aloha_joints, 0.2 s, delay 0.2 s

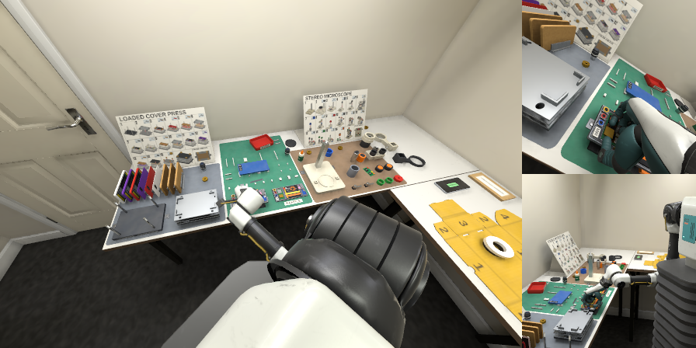R joints -9 6 107 -12 -62 41, 408 -299 810, 11 9 -99, 83 -55 4, 11, tips 18 29 106, 17 65 108, 7 43 74, -10 40 66, -21 39 60. Torso joints 405. Base. Head -47 49. Camera 48 -60 1505, 45 -48 -76, -73 -69 1
[-0.155, 0.109, 1.868, -0.215, -1.075, 0.723, 0.11, 0.018, 0.029, 0.106, 0.017, 0.065, 0.108, 0.007, 0.043, 0.074, -0.010, 0.040, 0.066, -0.021, 0.039, 0.060, 0.405, 0.000, 0.000, 0.000, -0.812, 0.850]

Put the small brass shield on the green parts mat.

[-0.155, 0.109, 1.863, -0.213, -1.074, 0.722, 0.05, 0.018, 0.031, 0.106, 0.018, 0.060, 0.108, 0.007, 0.043, 0.073, -0.010, 0.040, 0.066, -0.021, 0.039, 0.060, 0.405, 0.000, 0.000, 0.000, -0.811, 0.850]
